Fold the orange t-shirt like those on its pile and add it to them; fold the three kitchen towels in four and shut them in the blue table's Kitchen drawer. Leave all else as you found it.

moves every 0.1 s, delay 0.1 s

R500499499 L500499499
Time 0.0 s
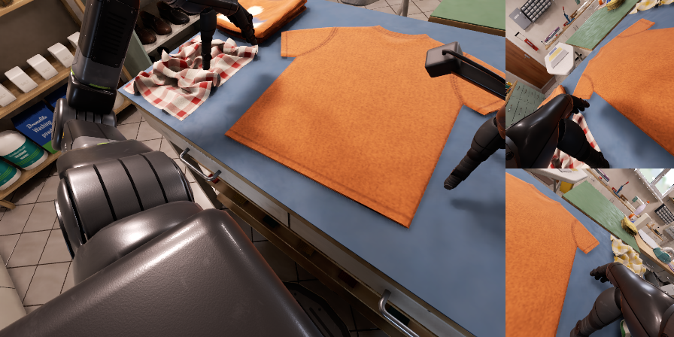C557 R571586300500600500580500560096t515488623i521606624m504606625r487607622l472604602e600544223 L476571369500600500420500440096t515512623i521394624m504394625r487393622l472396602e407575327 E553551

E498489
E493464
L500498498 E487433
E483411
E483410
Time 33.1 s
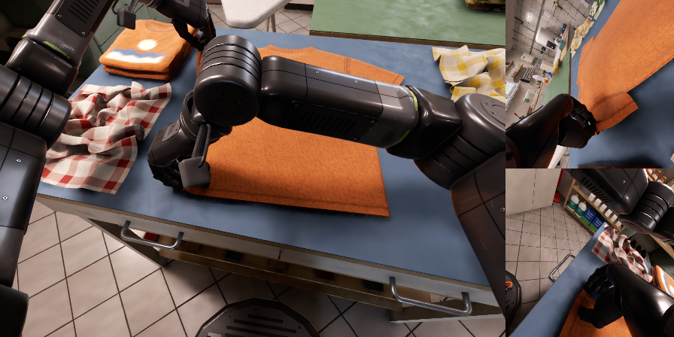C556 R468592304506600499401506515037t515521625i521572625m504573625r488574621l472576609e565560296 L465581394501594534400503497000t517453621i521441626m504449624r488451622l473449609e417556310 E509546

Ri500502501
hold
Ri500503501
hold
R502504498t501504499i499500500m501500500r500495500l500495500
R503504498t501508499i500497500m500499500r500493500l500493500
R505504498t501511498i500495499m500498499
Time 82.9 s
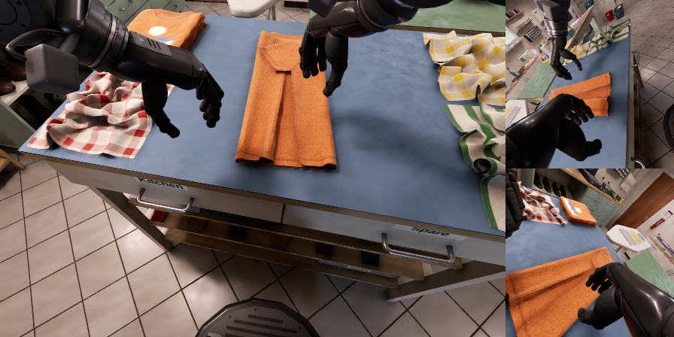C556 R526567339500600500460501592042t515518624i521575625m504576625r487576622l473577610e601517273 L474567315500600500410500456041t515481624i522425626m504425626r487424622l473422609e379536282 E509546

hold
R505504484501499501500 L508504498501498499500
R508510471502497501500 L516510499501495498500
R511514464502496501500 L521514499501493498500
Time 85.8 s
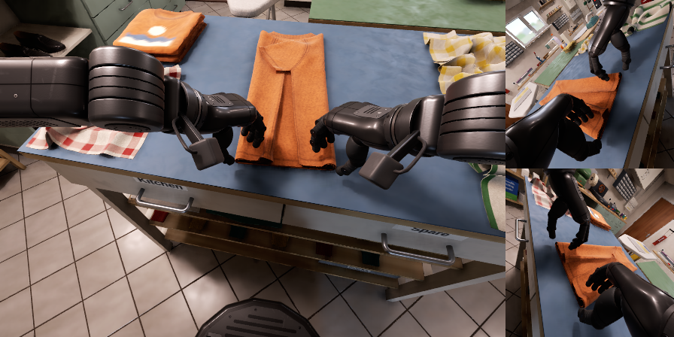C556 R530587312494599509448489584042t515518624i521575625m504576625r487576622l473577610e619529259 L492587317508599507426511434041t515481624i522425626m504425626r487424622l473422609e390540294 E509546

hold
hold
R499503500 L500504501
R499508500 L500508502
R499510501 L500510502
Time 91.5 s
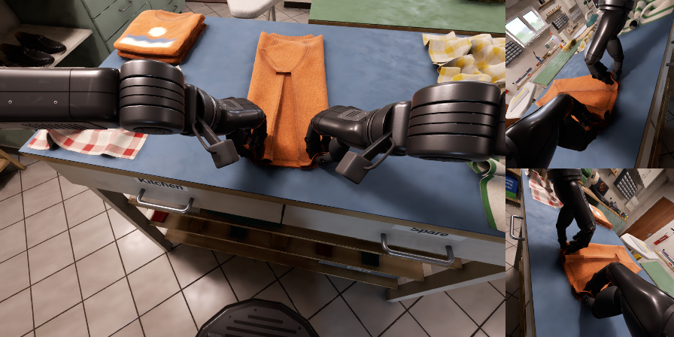C556 R527592317494599509448489584000t517541623i521556625m504556625r487552622l473554610e616532265 L495592322508599507426511434002t516460623i521444625m504443624r487447622l473446609e393544298 E509546

R501488501 L500487500r500501500
R501483501e499488497 L500483501i500505498m501503499l500501500
R501481501 L500482501t500492497
R500481501 L499482500r500501500
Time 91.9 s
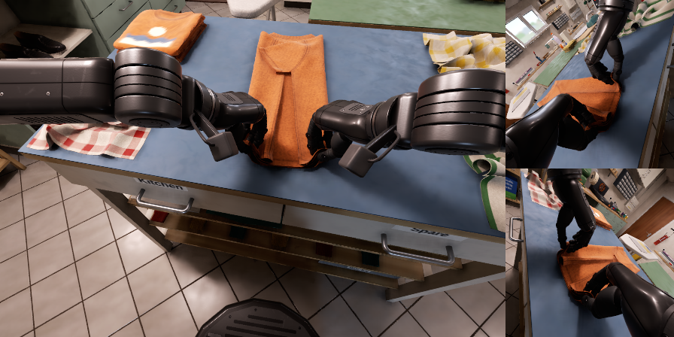C556 R528588317494599509448489585000t517541623i521556625m504556625r487552622l473554610e616528263 L495588322508599507426510434001t516460623i521444625m504443625r487448622l473446609e393541297 E509546

R500482501 L499482501m500503499
R500482501 L500482501
R501483501 L500483501
R501489500 L500488500
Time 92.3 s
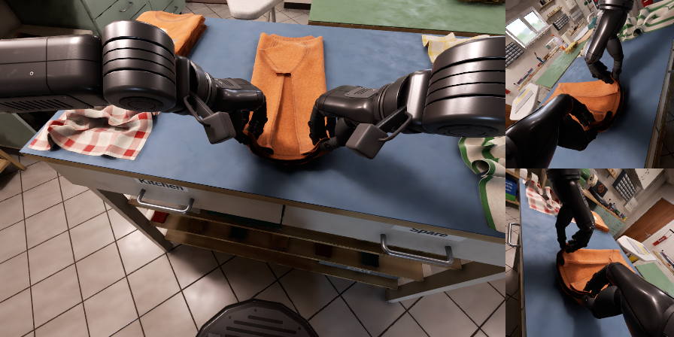C556 R528582318494599509448489584000t517542623i521556625m504555624r487552622l473554610e616526262 L495582323508599507426511434001t516460623i521444625m504443625r487449622l473447609e394538297 E509546

hold
hold
hold
hold
hold
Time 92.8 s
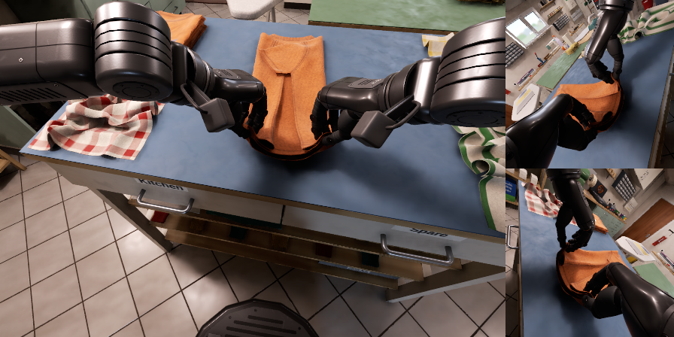C556 R528580318494599509448489585000t517542623i521556625m504555624r487552622l473554610e616525262 L495580323508599507426511434001t516460623i521444625m504443625r487449622l473447609e394538297 E509546

R501491500500501500500 L500492500500499500500
R501484501500503500500 L499484501500497501500
R502478502500504499500 L499478502500496501500
R502479501499504499500 L498479501500496501500e503486499
R502479502500503500500e497488496 L498479502500497500500e502487499
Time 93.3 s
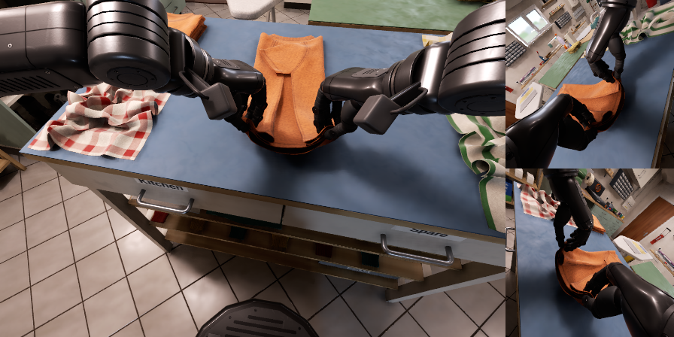C556 R529574319495599509451490586000t517542623i521556625m504555624r487552622l473554610e615522261 L494574324507600507428510431001t516460623i521444625m504443625r487449622l473447609e395534297 E509546

R502480502500503500500 L498480503500497500500e502487498
R502479502500504500500 L499479503500496500500e503489500
R502480502499504499500 L499481502499496501500
R502480502499504499500 L500480502499496500500
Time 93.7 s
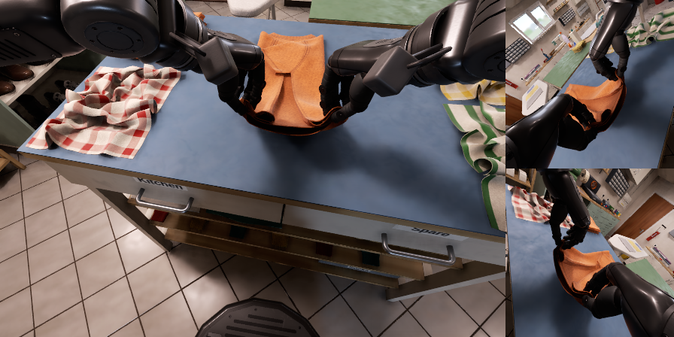C556 R529566320495600509455490589000t517542623i521556625m504555624r487552622l473554610e614517259 L494566325506600507431509428001t516460623i521444625m504443625r487449622l473447609e395529296 E509546

R502481502499503499500 L499481503499497500500
R501481503500503500500 L499481503500497501500
R501481503500503500500 L499481503500497501500
R501482502499502500500 L500481502500498501500
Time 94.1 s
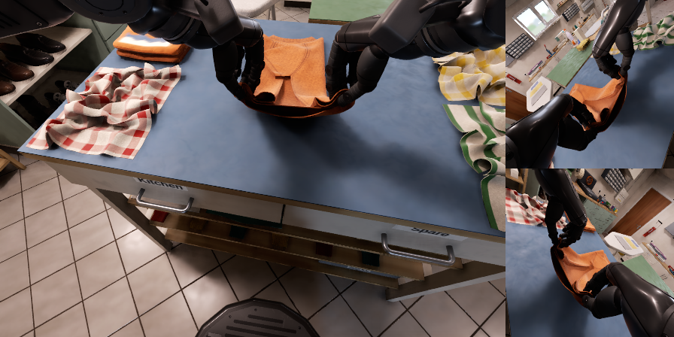C556 R530559321497600508459491591000t517542623i521556625m504555624r487552622l473554610e613514259 L493559326505600506435508425001t516460623i521444625m504443625r487449622l473447609e397525296 E509546

R502481502499502499500 L500481503499498500500
R501482503499502499500 L500482503499498501500
R501482503499502500500 L499482503499498501500
R501483503499502500500 L499482503500498501500
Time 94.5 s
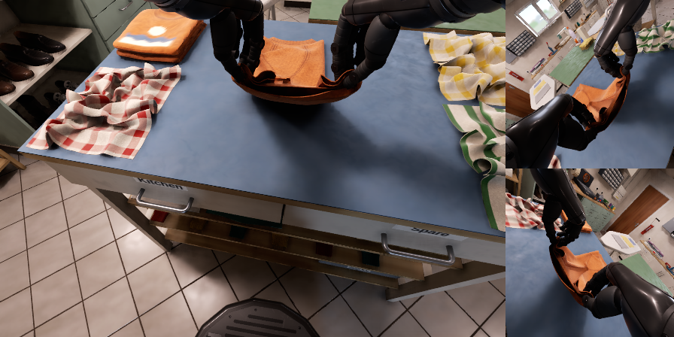C556 R531552323498600506462493592000t517542623i521556625m504555624r487552622l473554610e611512259 L493552328504600505437507423001t516460623i521444625m504443625r487449622l473447609e399522296 E509546

R502482503499502500500e493490499 L500482503499498501500
R501482503499503499500 L500482503499497501500e506489499
R501482503 L500483503e506488498
R501483503500502499500 L500483503500498500500e505490498
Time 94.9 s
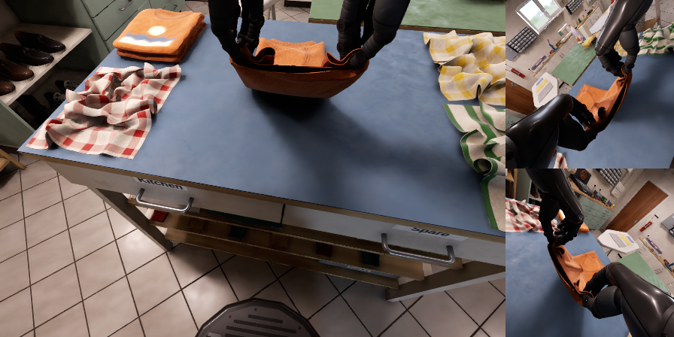C556 R531545324498600505465495593000t517542623i521556625m504555624r487552622l473554610e609508259 L493545329503600504439505421001t516460623i521444625m504443625r487449622l473447609e401518295 E509546

R501484503499502499500 L500484504499498501500
R501484503499503500500 L500484504499497501500
R501484503499502500500 L500484503
R501489502 L500489501
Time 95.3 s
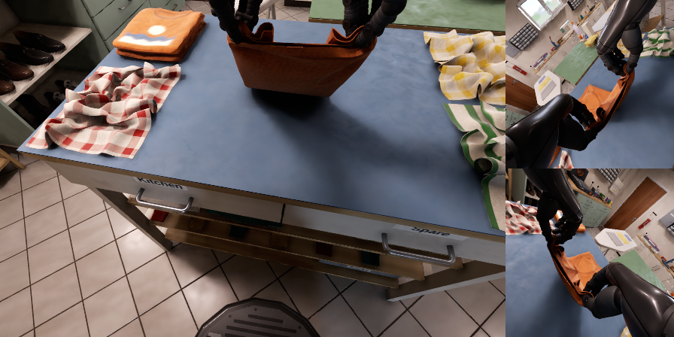C556 R532539325498600504467496594000t516542623i521556625m504555624r487552622l473554610e606506259 L493539331502600503442503419001t516460623i521444625m504443625r487449622l473447609e404515295 E509546

hold
hold
L500499499
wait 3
B504500500
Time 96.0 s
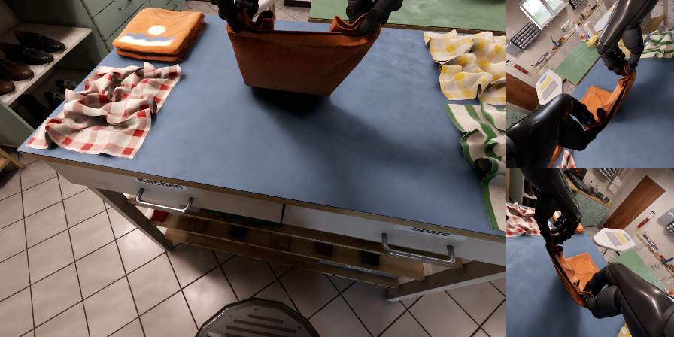C556 R532537326499600504468496595000t516542623i521556625m504555624r487552622l473554610e606505259 L493537331502600503442503419001t516460623i521444625m504443625r487449622l473447609e404515295 E509546

B515502501
B529503502
B539504503
B541504503
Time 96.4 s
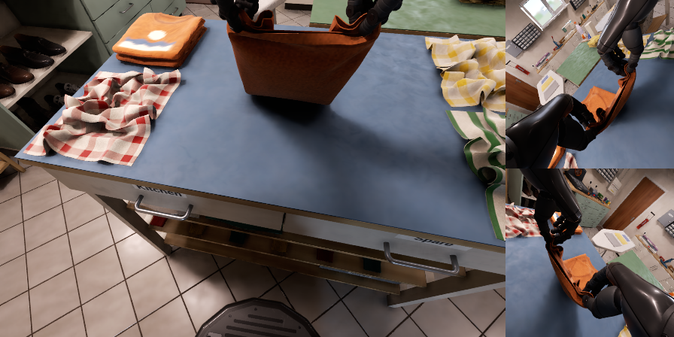C556 R532537327499600504468496594000t516542623i521556625m504555624r487552622l473554610e606506261 L493537332502600503442504419001t516460623i521444625m504443625r487449622l473447609e404515297 E509546

B533504502
R499497496 B518502501
hold
hold
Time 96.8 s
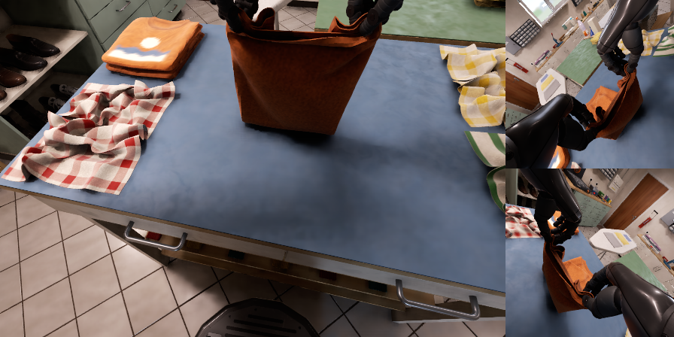C557 R532537325499600503468497595000t516542623i521556625m504555624r487552622l473554610e606505257 L493537330502600503442503419001t516460623i521444625m504443625r487449622l473447609e404514293 E509546

hold
hold
hold
hold
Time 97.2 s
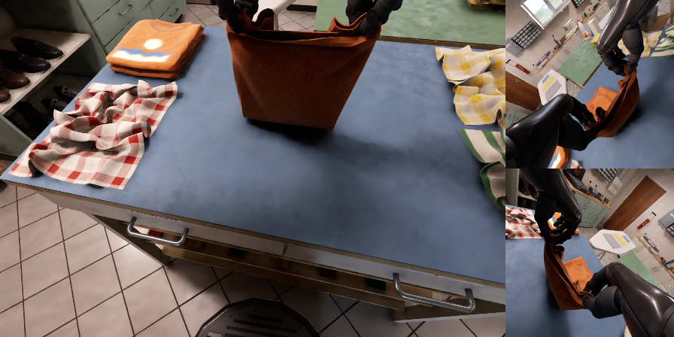C556 R532538326499600503468496595000t516542623i521556625m504555624r487552622l473554610e606505259 L493538332502600503442503419001t516460623i521444625m504443625r487449622l473447609e404515295 E509546

hold
hold
hold
hold
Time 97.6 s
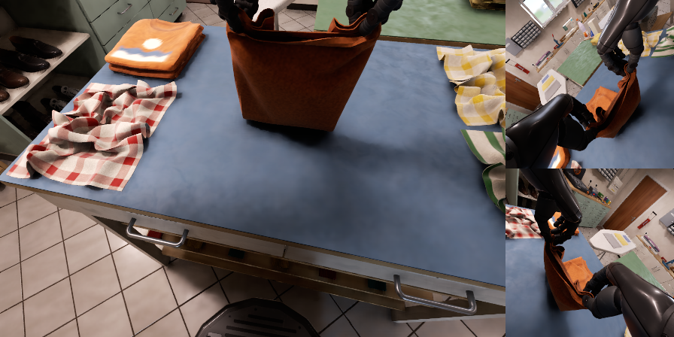C556 R532537326499600504468496595000t516542623i521556625m504555624r487552622l473554610e606505259 L493537331502600503442504419001t516460623i521444625m504443625r487449622l473447609e404515295 E509546

hold
hold
hold
R502499506 L502499506
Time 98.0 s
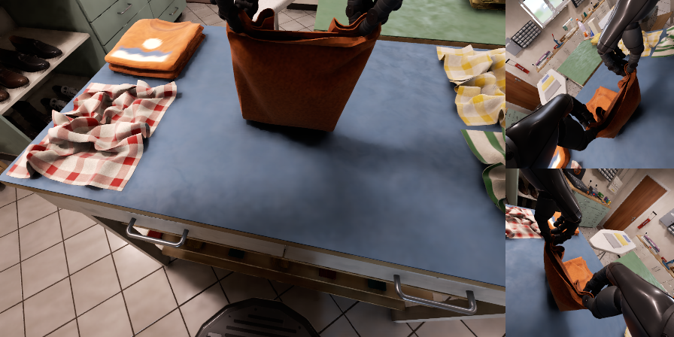C556 R532537326499600503468496595000t516542623i521556625m504555624r487552622l473554610e606505259 L493537331502600503442503419001t516460623i521444625m504443625r487449622l473447609e404515295 E509546

R504500515 L504501515
R506503521499501500500 L506503522499500501500
R506504522 L506504523
R506504521499500499500 L505503521499500501500
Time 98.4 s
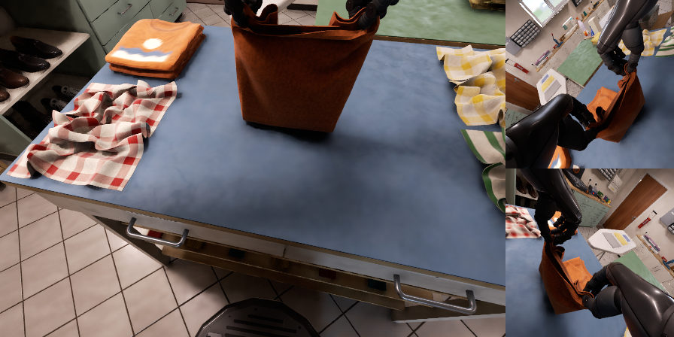C556 R534539333499600502468497595000t516542623i521556625m504555624r487552622l473554610e604507262 L495539339501600502442502419001t516460623i521444625m504443625r487449622l473447609e408516298 E509546

R505504520499500499500 L505504520
R504505519 L504505520499500500500
R504505519e493504510 L504506521
R504506520499501500500e492502509 L504506521e511502506
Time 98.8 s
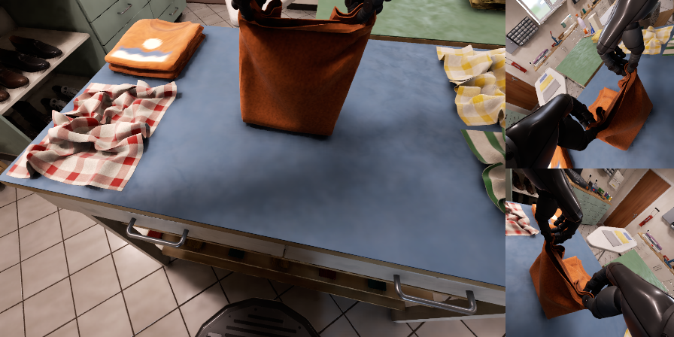C556 R535541341500600501468499595000t516542623i521556625m504555624r487552622l473554610e602509267 L497541347501600500442501419001t516460623i521444625m504443625r487449622l473447609e412518301 E509546

R505506520 L504506520500500501500
R504507520499500499500 L504506520
R504508520499500499500 L504508520499500501500
R503510521 L504510521499500501500
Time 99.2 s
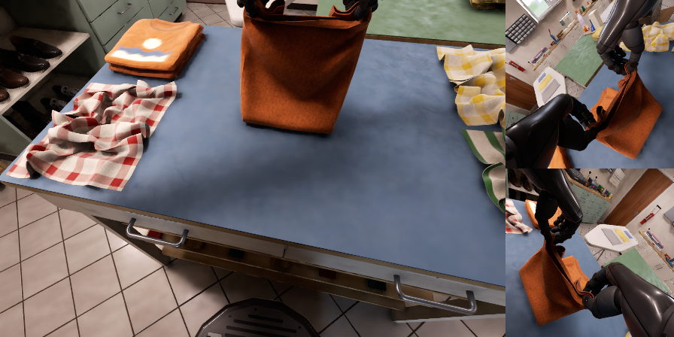C556 R537544349500600499469501595000t516542623i521556625m504555624r487552622l473554610e599511271 L499544355500600499442499419001t516460623i521444625m504443625r487449622l473447609e416519303 E509546

R503510521499500500500 L503511521499500501500
R503512521499500499500 L503512521499500501500
R503512520499500499500 L503513521499500501500
R502514520499500499500 L503514520499500501500
